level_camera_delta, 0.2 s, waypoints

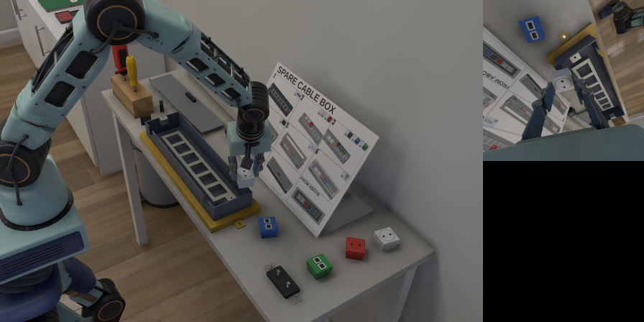R 9 845 988, -5 94 33, -98 1 -19, 44. Base. Camera 974, 0 64 77, 100 0 0

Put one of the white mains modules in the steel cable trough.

R467500542501493501490
